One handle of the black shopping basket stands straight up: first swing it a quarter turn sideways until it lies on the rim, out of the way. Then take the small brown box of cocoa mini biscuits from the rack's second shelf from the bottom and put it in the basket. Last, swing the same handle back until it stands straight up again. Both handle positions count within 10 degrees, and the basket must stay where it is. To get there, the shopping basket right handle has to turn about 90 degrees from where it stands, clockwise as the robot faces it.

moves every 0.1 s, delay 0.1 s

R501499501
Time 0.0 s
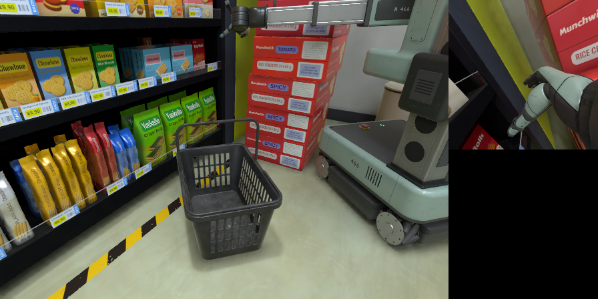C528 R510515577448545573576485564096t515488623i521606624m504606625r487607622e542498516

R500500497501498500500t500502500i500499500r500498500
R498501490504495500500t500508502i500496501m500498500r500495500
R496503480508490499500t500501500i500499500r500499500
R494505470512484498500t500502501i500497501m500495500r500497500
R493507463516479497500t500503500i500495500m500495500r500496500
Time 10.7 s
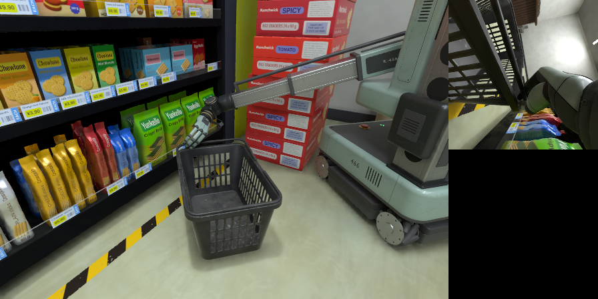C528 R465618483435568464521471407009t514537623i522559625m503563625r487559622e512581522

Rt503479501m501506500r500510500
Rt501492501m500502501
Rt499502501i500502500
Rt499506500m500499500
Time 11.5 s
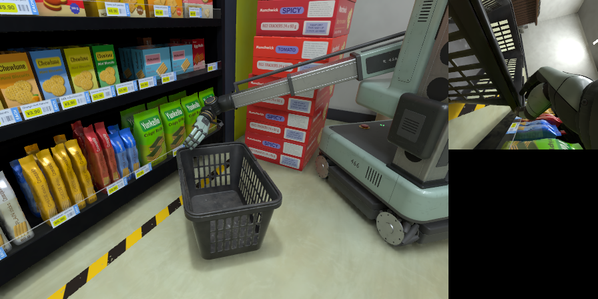C528 R465618483436568464521471407028t515525624i521568625m504568625r487569622e512581522

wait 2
R502492500498503499500
R502485500495508497500
R503475499491514495500
R502468496488520493500t499499500i500502500m500502500r500502500
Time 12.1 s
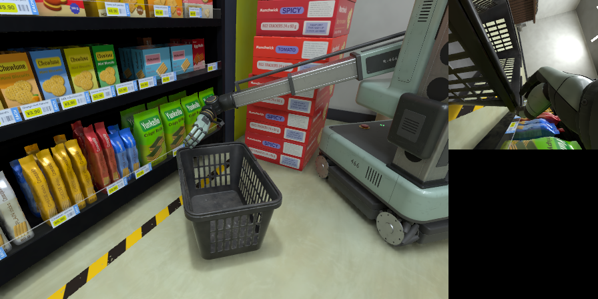C528 R465615482435568466515467407028t516525624i521568625m504568625r487569622e515579521

R501463493484524491500
R500460490481526490500t500498500
R499459489479527489500t500497500i500502500m500502500r500502500
R499458490477527489500t500498500
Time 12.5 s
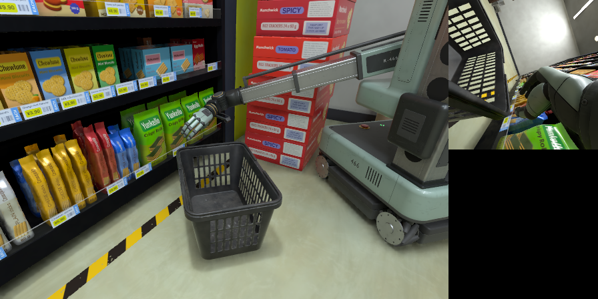C528 R465603480434569471487451414032t515523624i521570625m504570625r487571622e523572516

R500458493476526489500t500497500i500503500m500503500r500503500
R501457496475525489500t500499500i500501500m500501500r500501500
R502458499474524489500t500496500i500503500m500503500r500503500
R503458503473524489500t500499500i500501500m500501500r500501500
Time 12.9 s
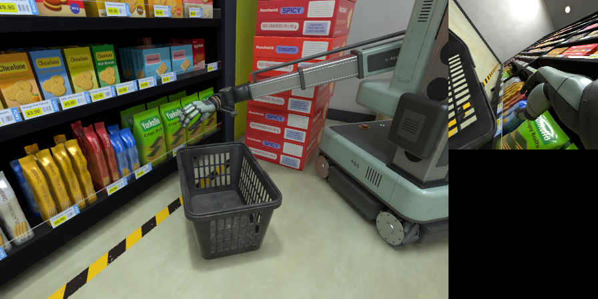C528 R465591478434570471459435436037t515521624i521573625m504573625r487573622e531565510

R503459506472523490500t500496500i500504500m500503500r500504500
R504459509472523490500t500499500i500501500m500501500r500501500
R504460511472522491500t500497500i500503500m500503500r500503500
R505461513471521491500t500499500i500501500m500501500r500501500
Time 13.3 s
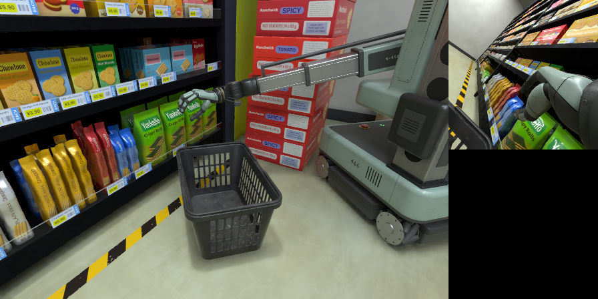C528 R466579480434568466440426469042t515518624i521575625m504575625r487576622e538558506

R504462515470520492500t500497500i500503500m500503500r500503500
R504462516469520492500t500499500i500501500m500501500r500501500
R503462518469520493500t500497500i500502500m500503500r500502500
R503463519469519493500
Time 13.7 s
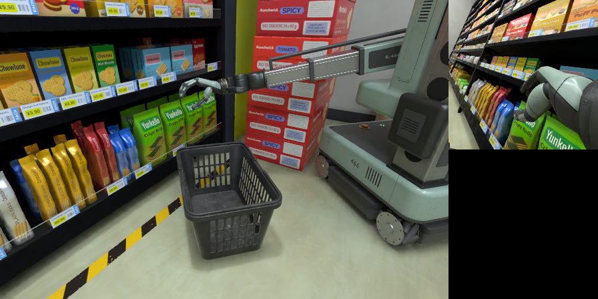C528 R467567484432561460431428507046t515516624i521578625m504578625r487578622e544551503

R502463520469519494500
R502463521468518495500i500501500
R501464522468518495500
R500465522467517496500
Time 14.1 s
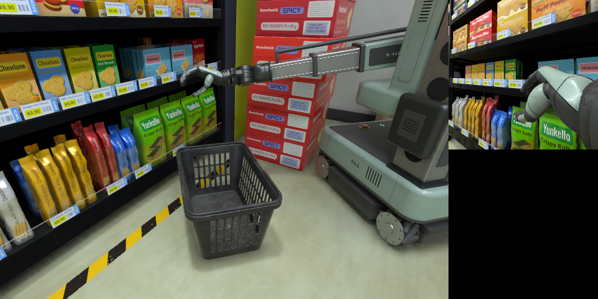C528 R468556490427551454432441543050t514515624i521579625m504579625r487579622e548544502

R498465523467517497500
R497467524467516498500
R495468524468516498500
R494470524469515499500
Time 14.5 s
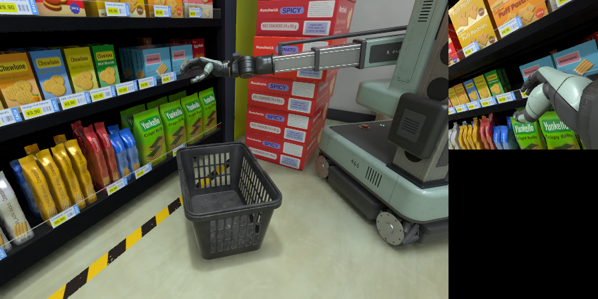C528 R466545497420537452440463571050t514515624i521579625m504579625r487579622e548537501

R491471524469514499500
R488470526468514499500
R485472528468514500500
R481473529470514500500
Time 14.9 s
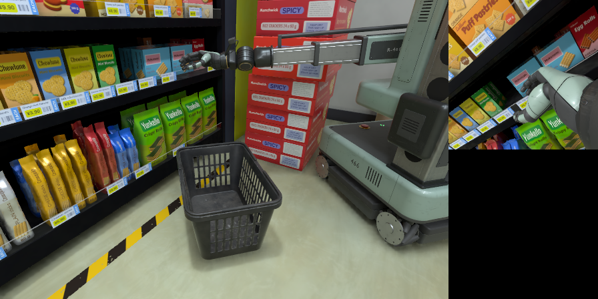C528 R463537505414522455452491587050t514515624i521579625m504579625r487579622e546530501

R480477526475512500500
R481481522481510501500
R486487516488507501500
R492492510493504501500
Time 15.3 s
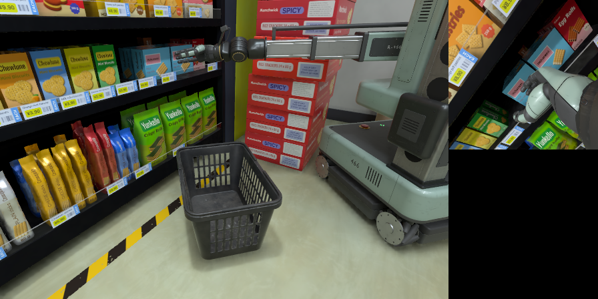C528 R457530512409511461462512592050t514515624i521579625m504579625r487579622e539524503

R497496505
hold
R500498501500500500500
hold
hold
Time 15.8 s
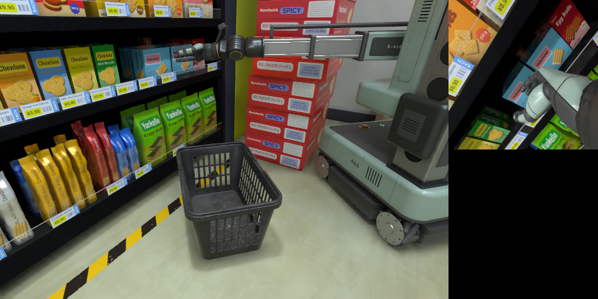C528 R456529513408510462464514592050t514515624i521579625m504579625r487579622e538524503

hold
hold
R501499500t509504501i500506500m500501501r500501500
Rt535522497i501520498m500515502r500508501
Rt552544483i503544488m500539499r498528499
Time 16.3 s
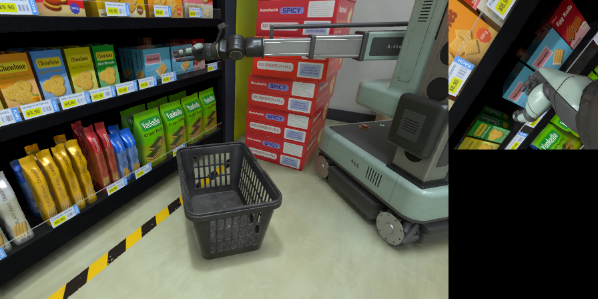C528 R456529513408510462464514592050t526519625i521586625m504583626r487581622e538524503

Rt545563465i504550479m500559486r497548489
Rt512568454i504539478m501556477r496549481
Rt489552462m501535478r497534481
Rt487526480i501509492
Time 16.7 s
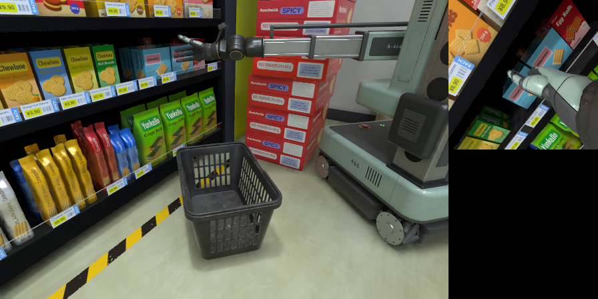C528 R456529513408510462463514592034t566594581i526637603m504648608r483635607e538524503

Rt493509492i501506494m500505494r499509492
R500499501t495502500r500506494
R498500503
R496502505t497501501
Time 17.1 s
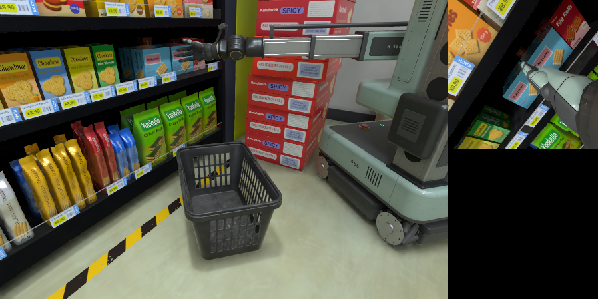C528 R456529513408510462463514592030t556603574i527643598m504653602r483645598e538524504

R492504508
R489507511500499500500
R486509514
R485510515501499500500
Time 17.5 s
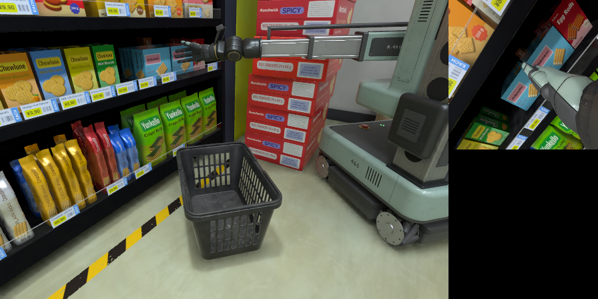C528 R453531516408510461463514592029t556604574i527643597m504653602r483645597e535525506

R486509514
R488507512
R490504507
R493502502
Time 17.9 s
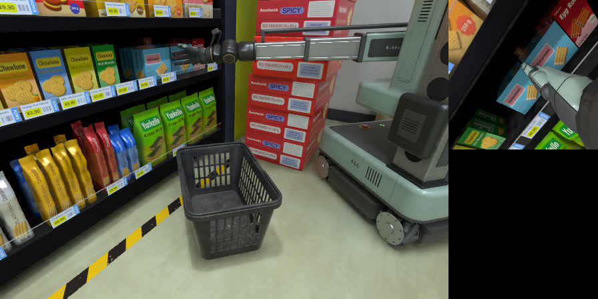C528 R449534519408510461462513592029t556604574i527643597m504653602r483645597e531528510

R493500495
R493499491
R492498488
R492498487
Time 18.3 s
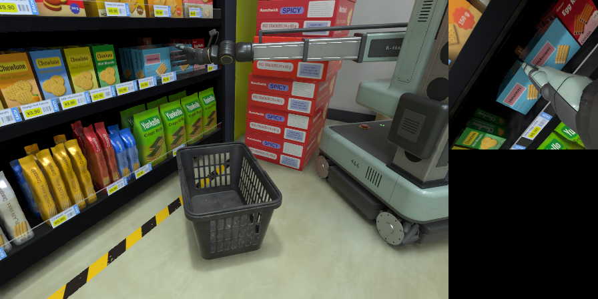C528 R447535518408510461463513592030t556604574i527643597m504654601r483645597e529528508

R492499487
R493499489m500499501
R495499492
hold
